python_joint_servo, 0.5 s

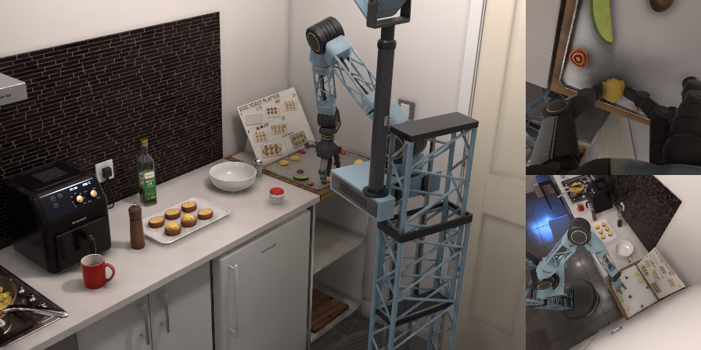R joints -20 45 -28 122 53 25 -3, 595 -33 32, 1 0 -100, 67 -74 0, 36, tips 0 -31 176, 30 116 164, 0 28 178, -30 112 167. Torso joints 654. Camera -1778 1578 1354, 80 -43 -42, -48 -88 0
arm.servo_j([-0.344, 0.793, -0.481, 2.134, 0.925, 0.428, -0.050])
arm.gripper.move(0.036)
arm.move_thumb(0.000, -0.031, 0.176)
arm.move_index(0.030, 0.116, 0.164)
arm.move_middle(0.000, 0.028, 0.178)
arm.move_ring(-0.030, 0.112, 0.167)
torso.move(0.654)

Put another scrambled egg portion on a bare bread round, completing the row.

arm.servo_j([-0.546, 0.673, -0.601, 2.189, 0.804, 0.504, 0.128])
arm.gripper.move(0.021)
arm.move_thumb(0.000, -0.027, 0.175)
arm.move_index(0.030, 0.111, 0.167)
arm.move_middle(0.000, 0.022, 0.177)
arm.move_ring(-0.030, 0.111, 0.168)
